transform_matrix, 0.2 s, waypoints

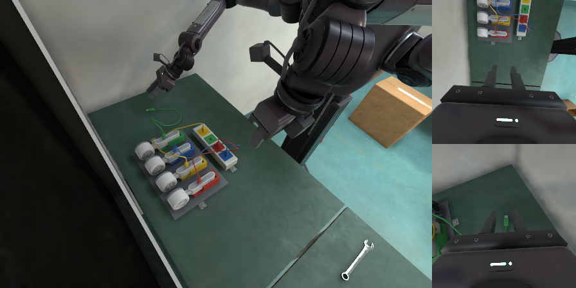R 584 -462 103, 70 -26 -66, -35 -94 0, 34. L 591 136 404, 0 -22 -98, -100 0 0, 29. Base. Camera 855 284 734, -42 -45 -79, -79 61 7
right matrix: 0.623 -0.346 0.701 0.584 -0.231 -0.938 -0.257 -0.462 0.747 -0.001 -0.665 0.103; gripper: 0.034
left matrix: 0.002 -1.000 0.002 0.591 -0.976 -0.003 -0.220 0.136 0.220 -0.001 -0.976 0.404; gripper: 0.029
base: 0.000 0.000 0.000

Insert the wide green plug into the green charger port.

right matrix: 0.623 -0.345 0.702 0.587 -0.231 -0.939 -0.257 -0.463 0.747 -0.002 -0.665 0.101
left matrix: 0.003 -1.000 -0.002 0.595 -0.976 -0.002 -0.219 0.135 0.219 0.003 -0.976 0.401
